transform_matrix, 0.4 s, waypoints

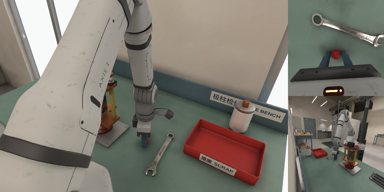R 331 383 13, 0 -1 -100, -40 -92 0, 38. Base. Camera 162 -135 594, 25 79 -56, 95 -30 0
matrix: 0.918 -0.396 0.000 0.331 -0.396 -0.918 -0.005 0.383 0.002 0.005 -1.000 0.013; gripper: 0.038
base: 0.000 0.000 0.000

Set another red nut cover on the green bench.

matrix: 0.918 -0.396 0.001 0.331 -0.396 -0.918 -0.004 0.382 0.002 0.003 -1.000 0.030
